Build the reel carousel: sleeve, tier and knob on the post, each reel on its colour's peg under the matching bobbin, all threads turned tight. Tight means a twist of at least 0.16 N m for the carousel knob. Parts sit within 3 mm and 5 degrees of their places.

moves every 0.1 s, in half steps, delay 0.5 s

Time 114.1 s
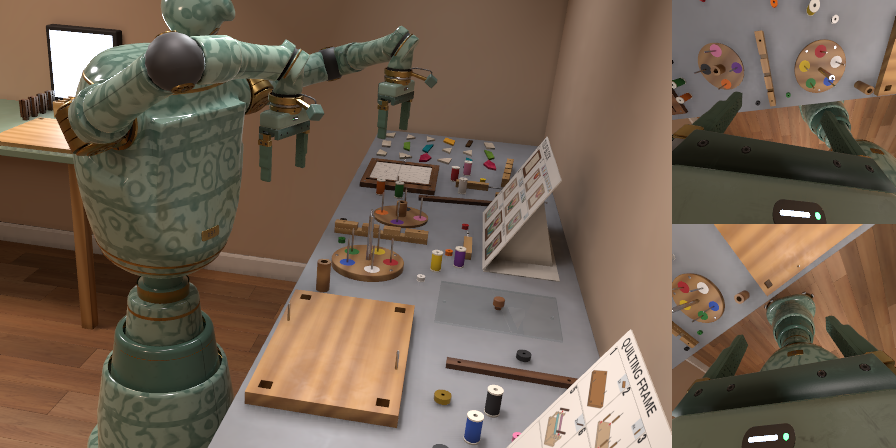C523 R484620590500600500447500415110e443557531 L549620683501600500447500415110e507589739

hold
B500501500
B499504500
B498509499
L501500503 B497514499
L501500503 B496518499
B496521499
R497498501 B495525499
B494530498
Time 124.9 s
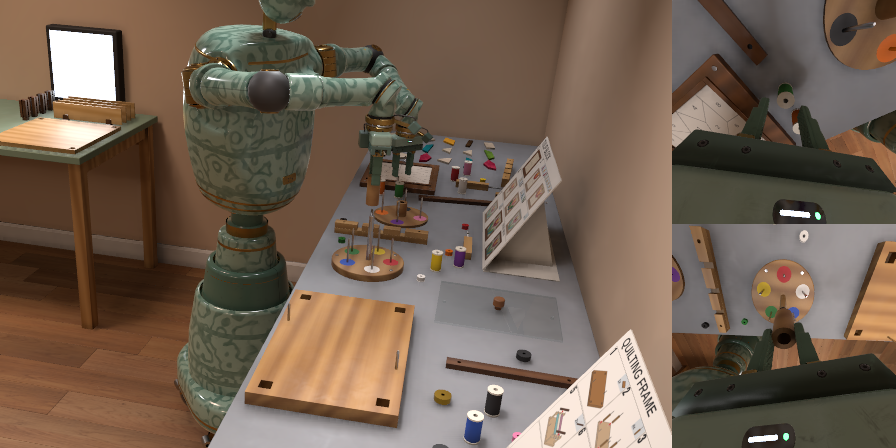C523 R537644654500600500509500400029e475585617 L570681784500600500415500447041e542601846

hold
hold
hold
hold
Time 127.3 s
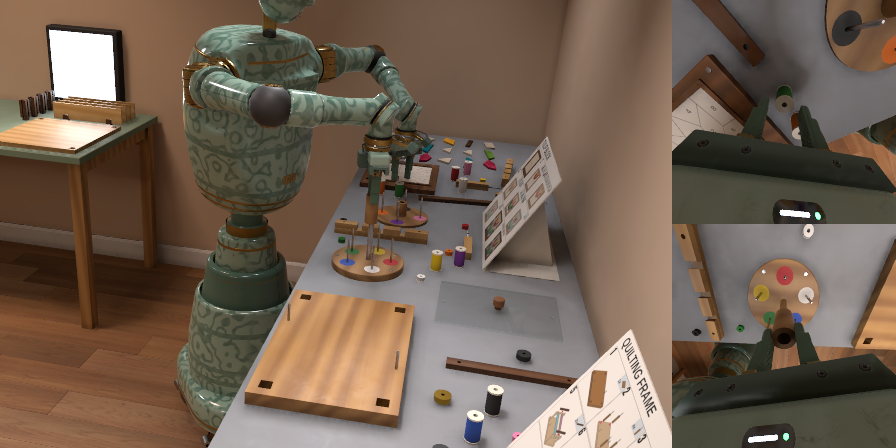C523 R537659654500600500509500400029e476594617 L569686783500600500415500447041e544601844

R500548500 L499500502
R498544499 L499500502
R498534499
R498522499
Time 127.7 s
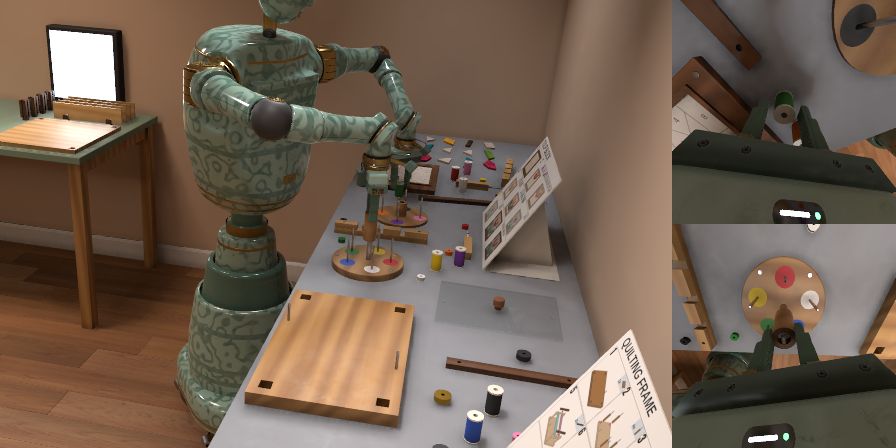C523 R537671654500600500509500400029e476601617 L570691783500600500415500448041e547601842

hold
R498502499
hold
hold
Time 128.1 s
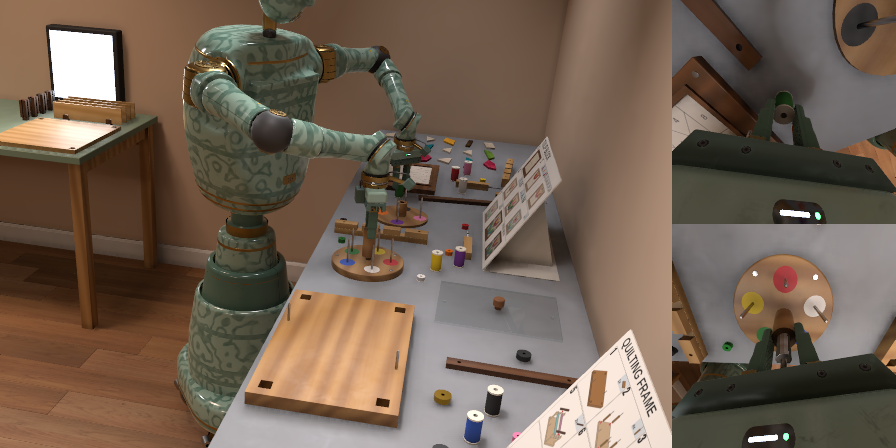C523 R537680654500600500509500400029e476608618 L570691783500600500415500447025e546601842

R498502499500500500516
hold
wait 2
R499484502 L500484500
R499456502 L500460500
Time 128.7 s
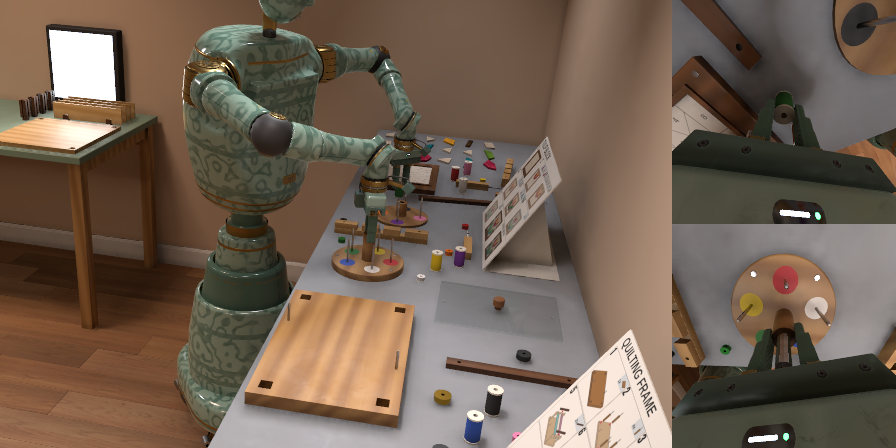C523 R537681654500600500509500400029e476608618 L569691783500600500415500447025e547601842

R500428500500502500500 L498434499500502500500
R498406499500506500500 L498414499500506500500
R492406480500510500500 L494408484500510500500
R482426446500512500500 L487414459502510501500
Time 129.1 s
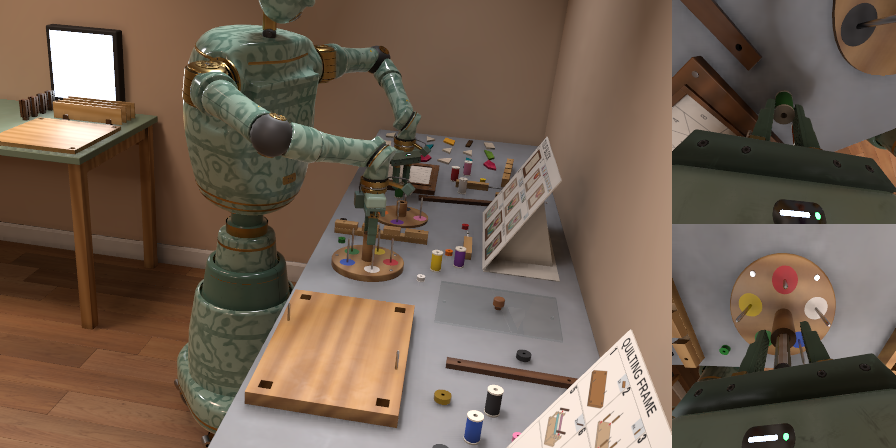C523 R537681654500600500509500400045e476608618 L569691783500600500415500447025e546601843

R474458419501510503500 L480432435502510501500
R468490402501510503500 L472456415502512501500
R467512400500512500500 L468476405500512500500
R466524398500510500500 L466490401500512500500
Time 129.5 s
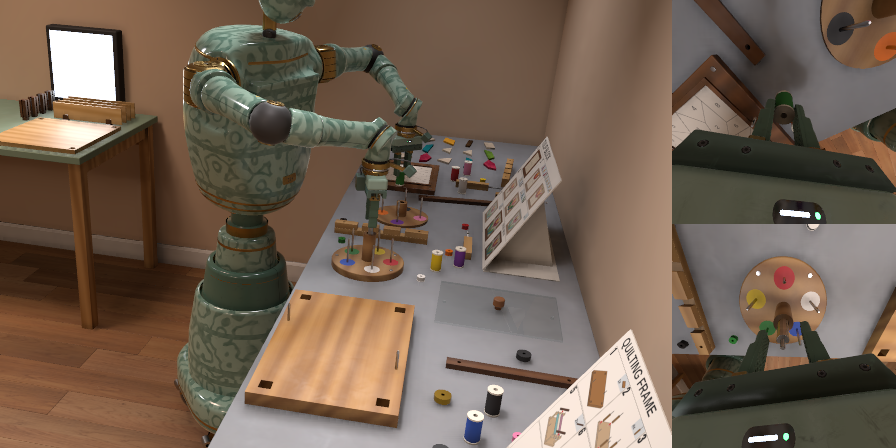C523 R537665653501600500506500400045e474596615 L569675783500600499413500450025e540600847

R466530401500510500500 L466498401499512502500
R468536402500512500500 L465502400497512501500
R471540409497510501500 L465502400497510501500
R473546420497510501500 L466502401497510501500
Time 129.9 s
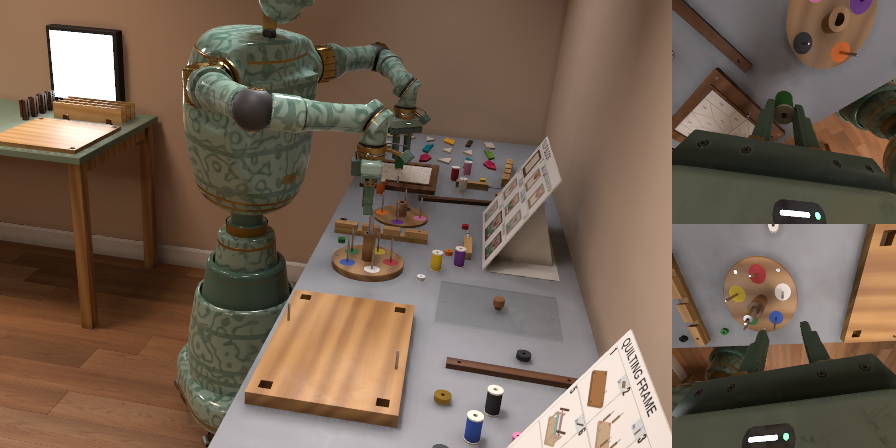C523 R531658635500600500497500400045e461594609 L564662767500600501410500457025e554597836

R478546444500508500500 L466502401498512499500
R487538469500504500500 L466502398498512499500
R496524488498502499500 L466502398499512502500
L466502401499512502500
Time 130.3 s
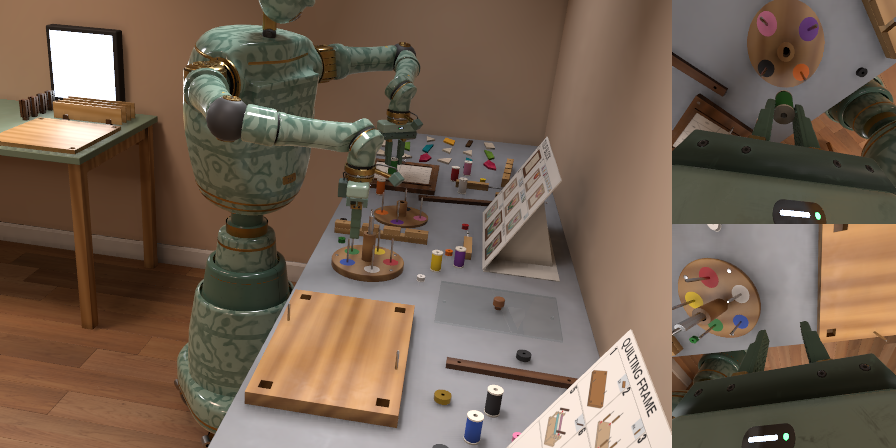C523 R524665613500600501489501401045e452600605 L556662746500600500406500466025e570594813

L466502401498510499500
L466502398498510499500
L466502398497512501500
L466502398497512501500
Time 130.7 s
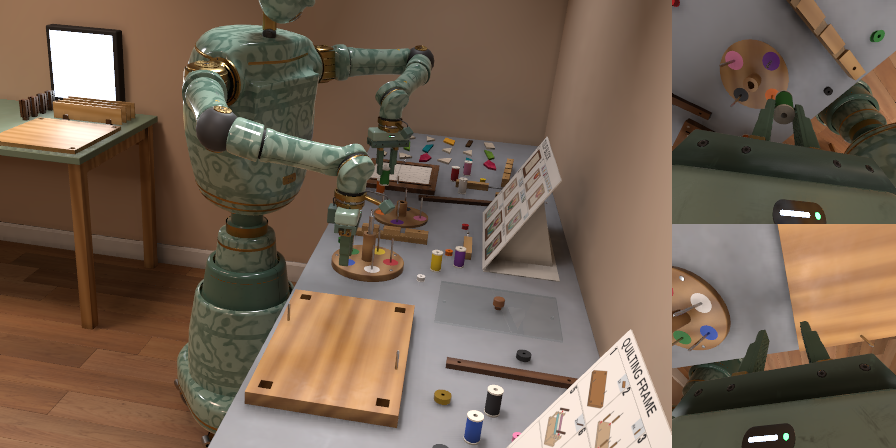C523 R521674602500600500484500401045e449604605 L549663724500600501404500474025e577592785

L466502401497512501500
L466502401497510501500
L468502402497510498500
L469502408497510498500
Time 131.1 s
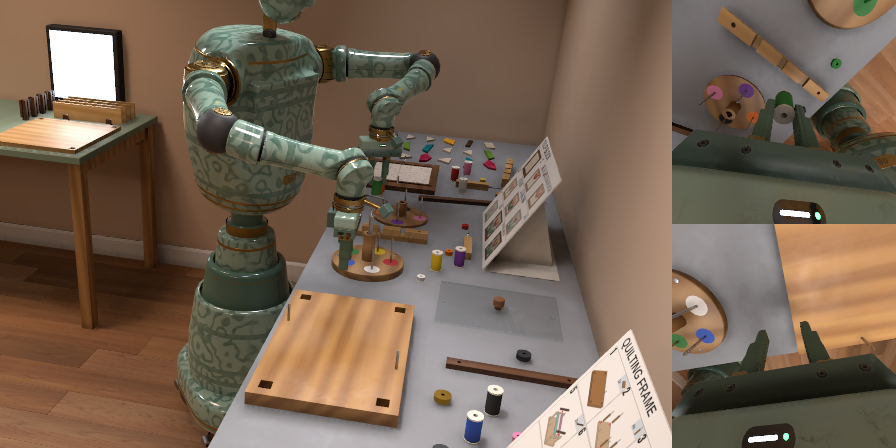C523 R521675602500600500484500401045e449604605 L541663702500600501402500482025e575593761

L473502420497510501500
L481500440
L489500463498504499500
L496502485498502499500
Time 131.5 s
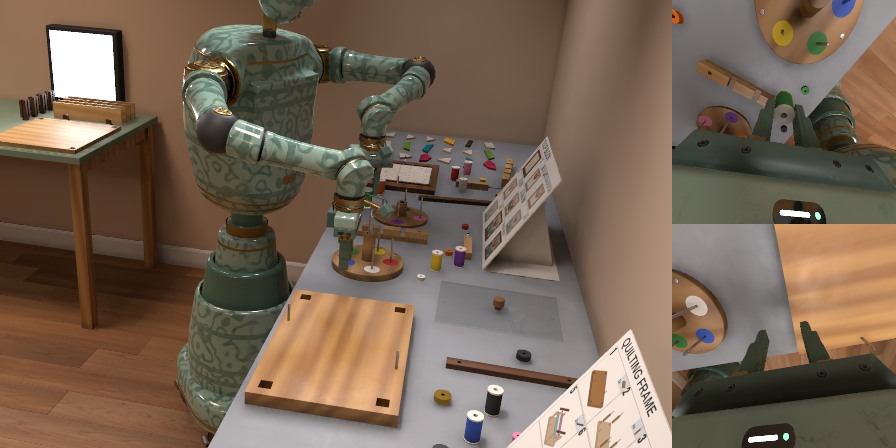C523 R521675602500600500484500401045e449604605 L533664680499600501400500490025e566595740

L499504497
hold
hold
hold
